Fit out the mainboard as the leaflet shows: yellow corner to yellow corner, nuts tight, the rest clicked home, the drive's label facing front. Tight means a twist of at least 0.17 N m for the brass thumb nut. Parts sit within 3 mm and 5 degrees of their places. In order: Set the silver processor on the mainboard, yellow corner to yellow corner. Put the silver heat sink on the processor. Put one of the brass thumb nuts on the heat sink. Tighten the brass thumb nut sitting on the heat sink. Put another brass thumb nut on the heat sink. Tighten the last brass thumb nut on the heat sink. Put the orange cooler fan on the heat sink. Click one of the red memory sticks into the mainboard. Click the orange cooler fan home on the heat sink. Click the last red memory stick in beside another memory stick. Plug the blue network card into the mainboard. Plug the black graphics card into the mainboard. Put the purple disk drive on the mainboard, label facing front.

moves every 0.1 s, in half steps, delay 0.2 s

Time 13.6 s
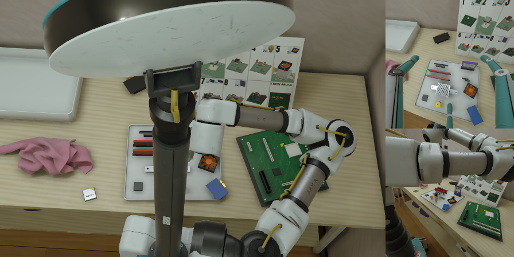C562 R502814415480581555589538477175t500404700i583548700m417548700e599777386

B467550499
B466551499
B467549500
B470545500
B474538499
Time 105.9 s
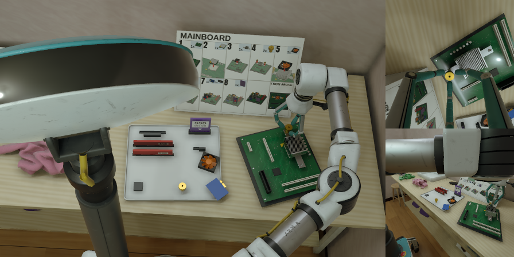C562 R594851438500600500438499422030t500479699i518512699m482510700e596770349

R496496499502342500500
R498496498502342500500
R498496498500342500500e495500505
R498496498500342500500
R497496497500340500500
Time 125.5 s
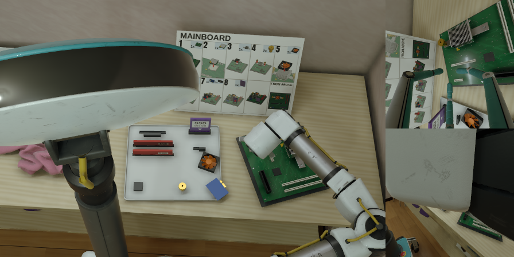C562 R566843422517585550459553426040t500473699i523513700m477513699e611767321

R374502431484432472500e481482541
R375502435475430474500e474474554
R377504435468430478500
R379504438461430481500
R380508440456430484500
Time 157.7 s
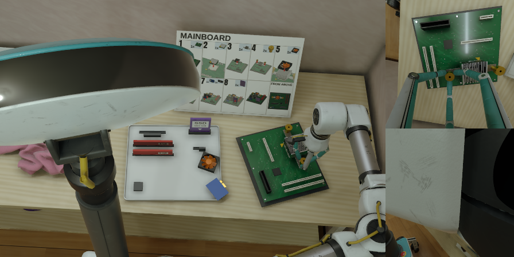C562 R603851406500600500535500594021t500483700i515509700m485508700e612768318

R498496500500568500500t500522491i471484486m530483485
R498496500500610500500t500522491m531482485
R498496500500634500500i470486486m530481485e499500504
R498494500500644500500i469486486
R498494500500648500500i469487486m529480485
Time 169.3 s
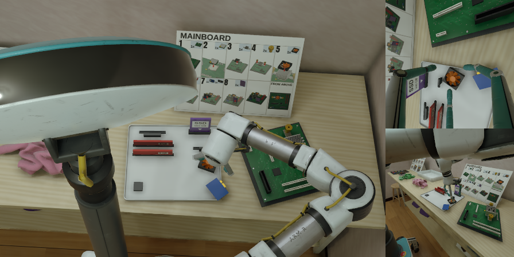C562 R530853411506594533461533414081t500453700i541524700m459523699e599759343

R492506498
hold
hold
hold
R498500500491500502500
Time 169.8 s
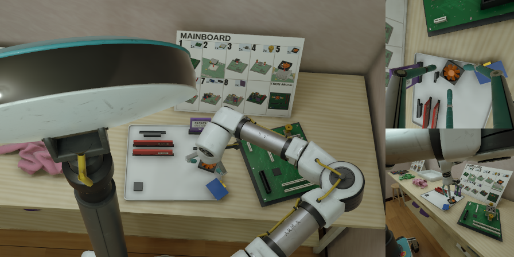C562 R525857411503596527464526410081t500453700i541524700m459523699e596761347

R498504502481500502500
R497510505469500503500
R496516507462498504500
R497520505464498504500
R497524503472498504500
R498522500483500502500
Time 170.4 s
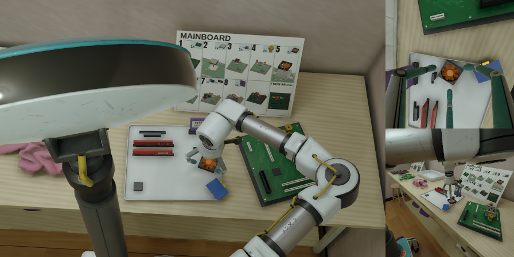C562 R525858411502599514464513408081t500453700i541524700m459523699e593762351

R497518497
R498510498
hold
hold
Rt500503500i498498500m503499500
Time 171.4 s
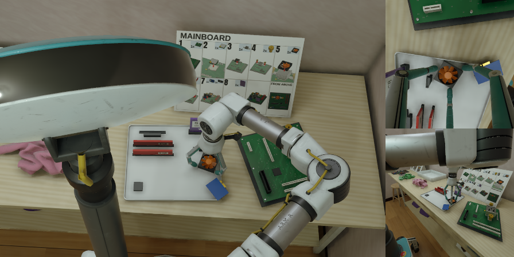C562 R525863410500600501464501407073t500458700i537521700m463521699e591766354

Rt500505500i496497500m504498500
Rt500503499i496497499
Rt500509498i488493498m512493498
Rt500515496i480489495m520488495
Rt500516496i478488494m523487494
Rt500515497
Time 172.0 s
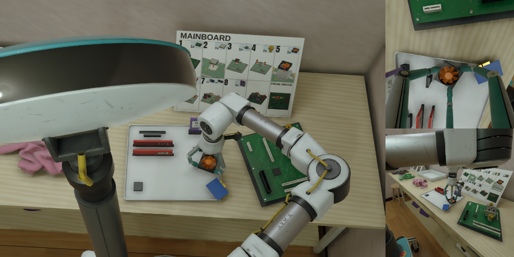C562 R525863410500600501464501407064t500463699i533519699m466519700e591766354

hold
hold
R498492498i478489495
R500484498502498498500e503490495
R504470499507498497500e512480484
R515460497515496497500e518474473
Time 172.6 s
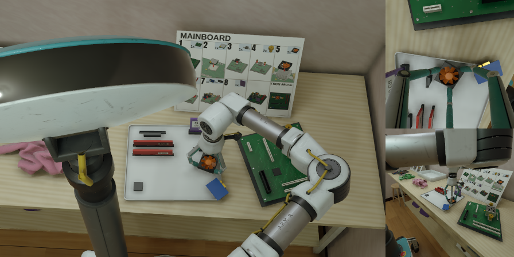C562 R525863410500600501464501407061t500465698i532519699m467519699e591766354

R531454497528492494500
R548450496541488491500
R564452498554482486500
R578454499560480481500
R590456502555476475500
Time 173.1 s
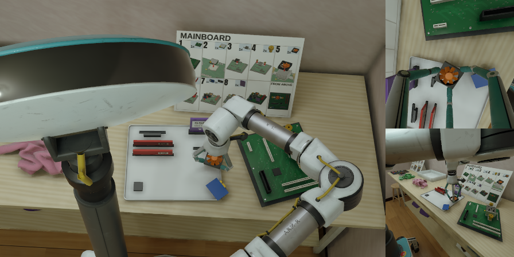C562 R531855411503598517469518407061t500465698i532519699m467519699e595761348

R603458507547476472500i478489495m523489494
R614460511534474467500e550506395
R624462514522474466500e540506403
R631462519506474466500
R633466520491474469500
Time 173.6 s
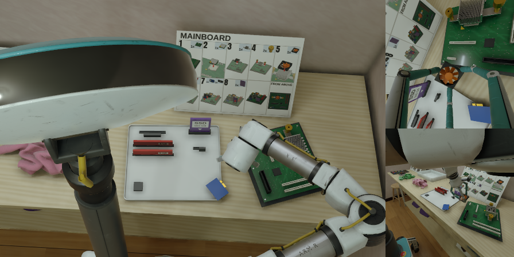C562 R552846415513585550491551415061t500465698i532519699m467519699e608760327

R632468524477476476500
R628472525464476486500
R617476524453476498500t500513498i477490495m524489494
R607482526445476508500e485486538
R593490525441478515500
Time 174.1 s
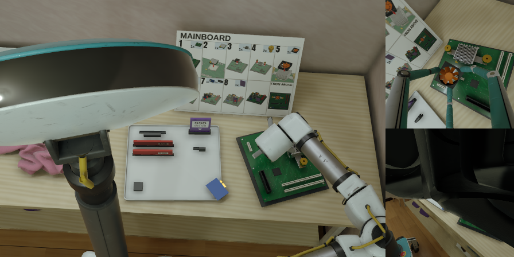C562 R577841419519587546513544411061t500465698i532519699m467519699e613760314

R581498524444480520500
R561506520452484520500
R546514514463488518500
R527516508477492511500
R516516504486496507500
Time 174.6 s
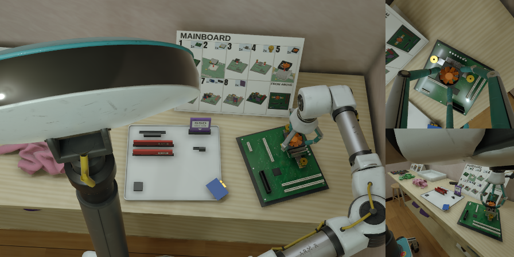C562 R596842421504600509524507403061t500465699i532519699m467519699e608759326

R506510499
R500504498
Ri476491494
hold
hold
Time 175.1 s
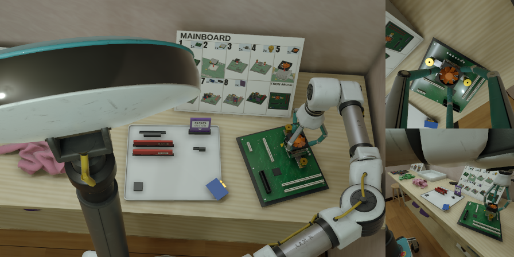C562 R599844422500600500527500404061t500465699i532519699m467519699e605761333

R498500498500498500500
R498502498
R498506498500496500500
R497508497m524490494
R497508497
R497506497
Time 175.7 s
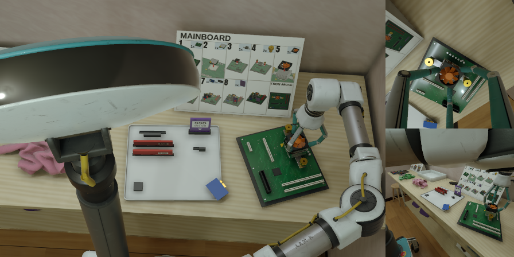C562 R599845422500600500528500404061t500466699i532520699m467519699e605761333

R498504498
R498504498
R497504497
R497504497
R497506497
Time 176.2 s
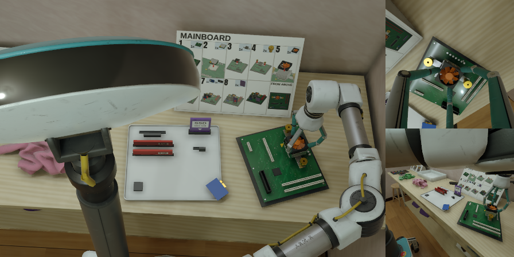C562 R599847422500600500529500404061t500466699i532520699m467519699e605762333

hold
R498508498
R498510498
R498512498
R497512497
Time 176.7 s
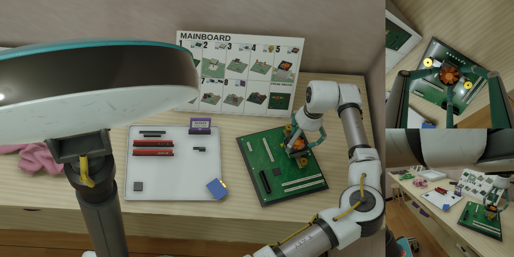C562 R599848422500600500529500404061t500466699i532520699m467519699e605762333

R498514498t500512498i477491495m524491495
R498498498500500500500
hold
hold
hold
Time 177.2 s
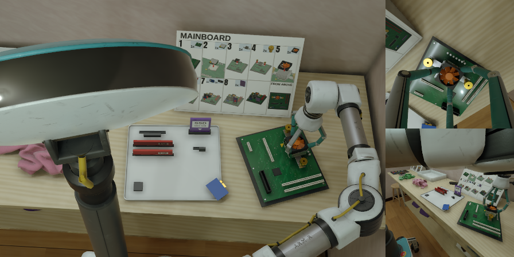C562 R599848422500600500529500404061t500466699i532520699m467519699e605762334

hold
hold
R499498496
R499500494
hold
R499500494
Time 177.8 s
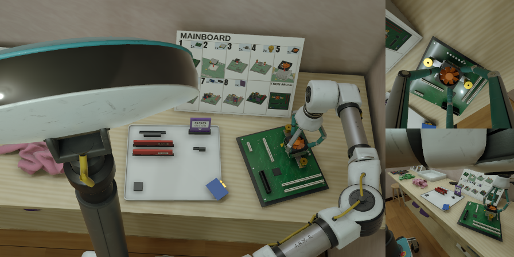C562 R599848422500600500529500404061t500466699i532520699m467519699e605762333

hold
R498500498t500511498i476491494m524492494
R496500501
hold
R495500503
Rt500510498i476492495m525491494
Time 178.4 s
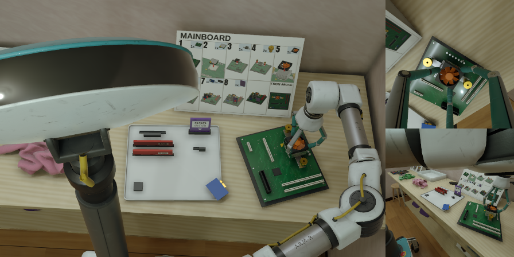C562 R599848421500600500529500404061t500466699i532520699m467520699e605762333

R497500503
R500500502
R502500498
R503500497
R503500495
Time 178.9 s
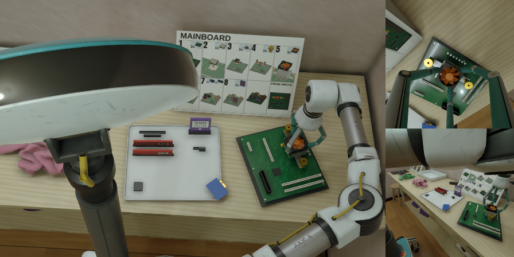C562 R599848422500600499529500404061t500467699i532521699m467520699e605762334

R502500492i476490495m525492495
hold
R496500491
R494500492
R491500496i477492495m526492494
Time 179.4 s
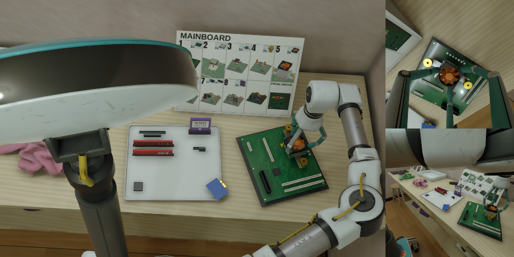C562 R599848422500600500529500404061t500466699i532520699m467520699e605762333

R492500500
R493500503
R495500503
R498500502
R500500498t500508499i475492495m524491495
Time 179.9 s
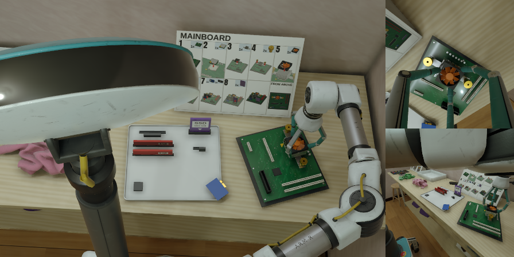C562 R598848421500600500529500404061t500467699i533520699m468521699e605762333

R500500498
hold
hold
R498502498500500498500
R497504497502500492500
R497506497502500490500
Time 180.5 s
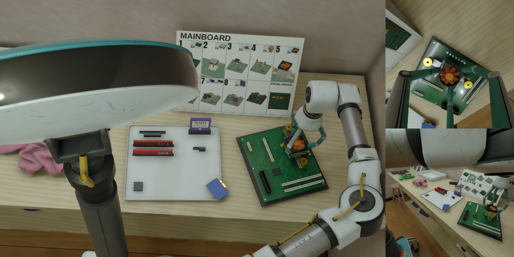C562 R599848422500600500529500404061t500467699i532521699m467521699e605762333

hold
R498508498504500499500
R501508496506500508500
R503508497508500510500
hold
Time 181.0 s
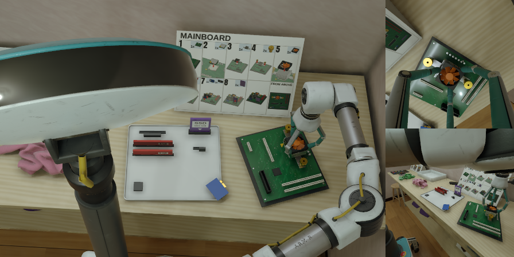C562 R598848422503600501529500404061t500467699i533521699m468520698e605762333

R502510498501500506500
R502510500494500507500
R502510502490500508500
hold
R500508500494500501500
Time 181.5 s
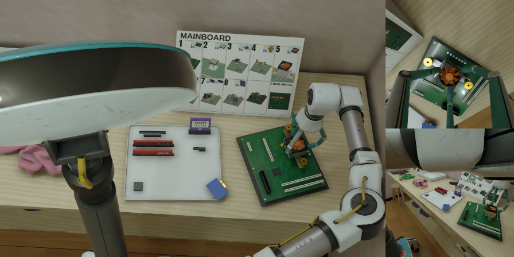C562 R599848421498600502529502404061t500466699i532520698m467520698e606763332

R496508499495500493500
R496508499494500488500i476493495
hold
R498510498499500496500
R499508496504500501500t500507499i475493495
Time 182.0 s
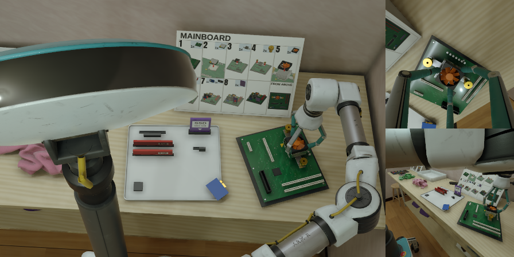C562 R598848422500600496529497404061t500467699i532521699m467521699e604763336

R499508494508500502500
hold
hold
hold
hold
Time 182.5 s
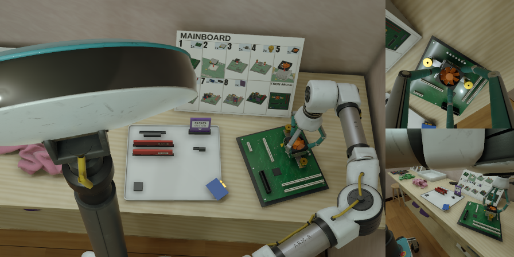C562 R598849422500600499529499404061t500467699i532520698m467520698e605763334

R498500498m525492495
R498502498
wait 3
R500500498
hold
R498498498
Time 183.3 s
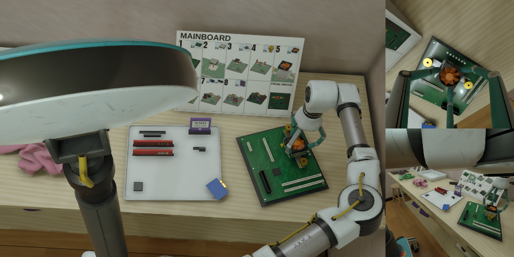C562 R598848422500600499529499404061t500467699i532520699m467520698e605763334

R498496498
R498494498
hold
hold
hold
R498490498
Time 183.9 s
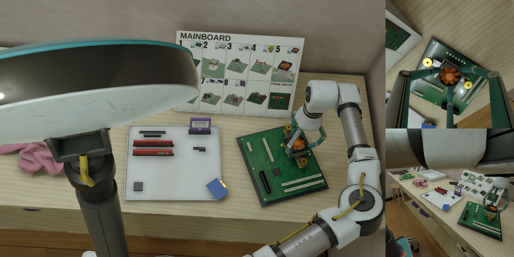C562 R599848422500600499529499404061t500467699i532521699m467520699e605763333

R498486498
R497482497
R496482499
R496486499
hold
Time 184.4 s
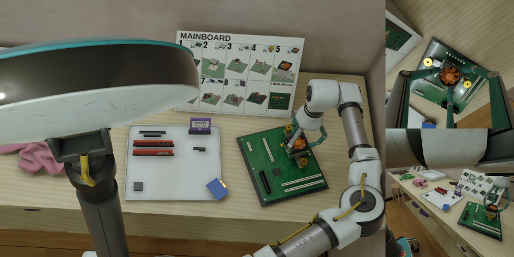C562 R599846422500600499529499404061t500467699i532521699m467520699e605762333

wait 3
Rm526493494
R496500499502500500500
R496502499
R496504499i475493495
R496504499502500500500
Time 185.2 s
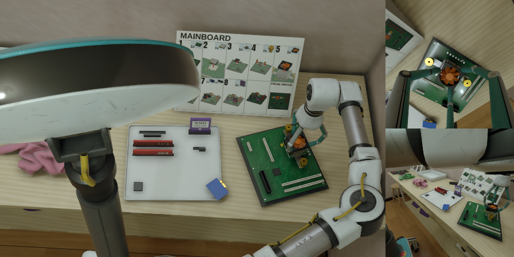C562 R599845422500600500529500404061t500467699i532521699m467521699e605762333

R496504499
R496504499
R497504497
R497504497
R498504498
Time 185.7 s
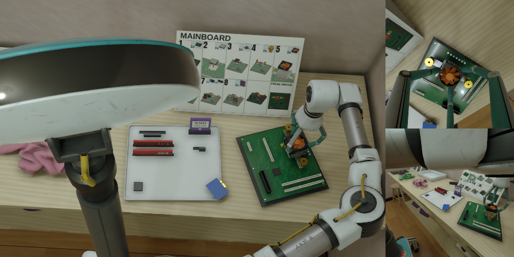C562 R598847422499600501529501404061t500467699i533521699m467521699e606762333

R498504500
R498504500
R496504499
R497504497
R498506498
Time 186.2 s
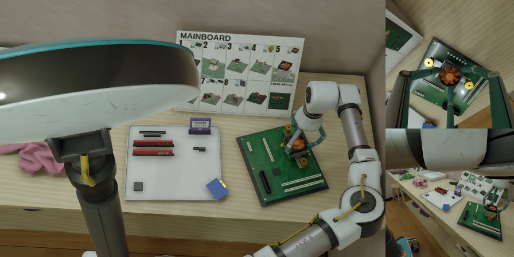C562 R598848422499600501529501404061t500467699i533521699m467521699e606763333

R498508498
R498510498m525492495
hold
R498498498
hold
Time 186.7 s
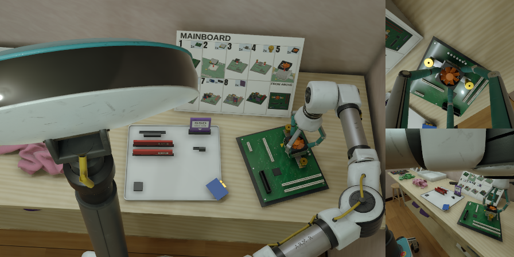C562 R598848422499600501529501404061t500467699i533521699m468521698e605763333

hold
hold
hold
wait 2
R497502497503500495500
R495504497504500491500
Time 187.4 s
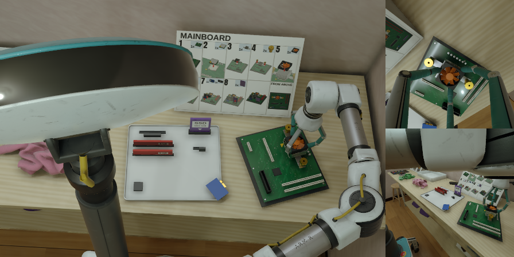C562 R598848422499600500529501404061t500467699i533521699m468521698e605763333

R495506497505500489500
hold
R499508496505500503500
R503508495508500512500
R503506495508500512500
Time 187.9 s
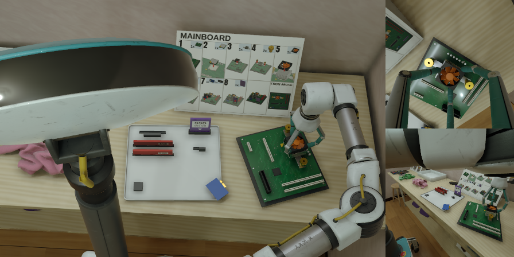C562 R598848422504600502529501404061t500467699i533521699m468521698e606762333

R503506495
R500508498496500507500
R502508500490500508500
R502510502488500508500
hold
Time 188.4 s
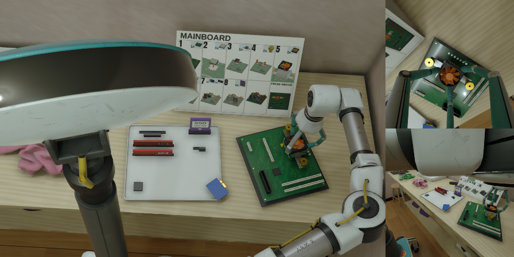C562 R598848422497600504529504404061t500467699i533520699m468520698e607764330

R496504499493500496500
R494506499492500488500
R494506499492500488500m526492494
hold
R497508495500500498500
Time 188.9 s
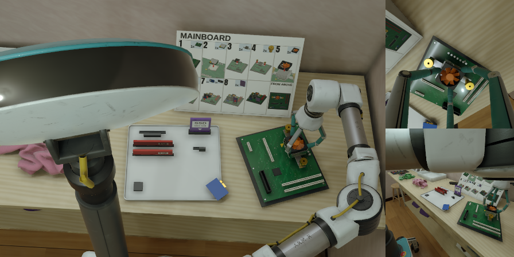C562 R598849422497600499529499404061t500468699i532521699m467521699e605764335

R500508492506500501500
hold
R499508494504500501500
hold
hold
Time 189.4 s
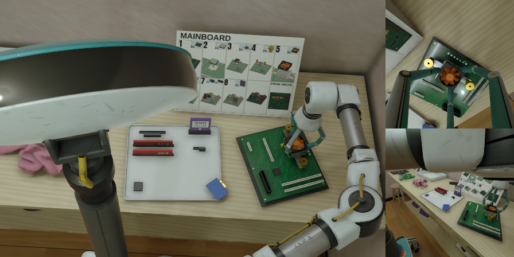C562 R598849422499600501528501404061t500468699i532521699m467521699e605764334

hold
R498498500500500500500t500505499i480494496m520493496
Rt500502500i492498499m508497499
Rt500499500i501500500m499500500
Ri501501500m499501500
Rt500498500i502501500m499501500
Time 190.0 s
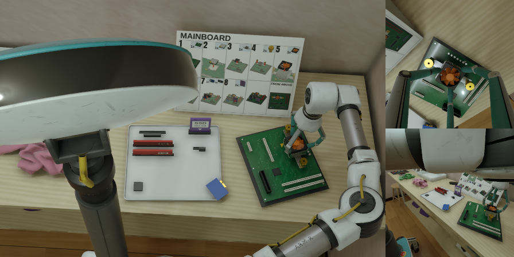C562 R598849423499600501528501404062t500467699i533522699m467522699e606764333

Rt500497500m499501500
Rt500493500i504502500m496502500
Rt500490500i505502500m494503500
Rt500492501i504501501m495501501
Ri501499501m499499501
Ri500499500
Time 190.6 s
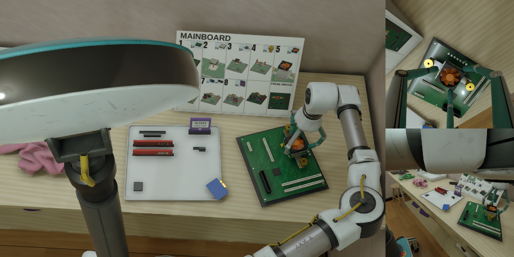C562 R598849423499600501528501404077t500458699i538524699m460525699e606764333

R497496497
R493492494502500498500
R481484494509500496500
R467474493516502493500t500502500i498498500m502498500
R440470493529504488500t500508500i494496500m507496500
R416468491542506485500t500512500i499500500m510494500
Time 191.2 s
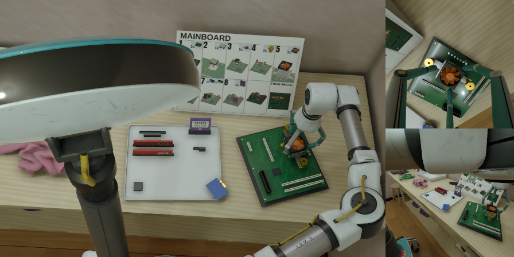C562 R598849422500600503528502404078t500455700i539523699m461523700e606763332

R388472489553506483500t500512500i499501500m511494500
R371478489559506483500t500512500i505503500m511494500
R361484491556506488500t500512500m511493500e509490471
R356490492550506495500t500502499i496497499m503498499
R355492496540506503500t500507498i483490498m510494497
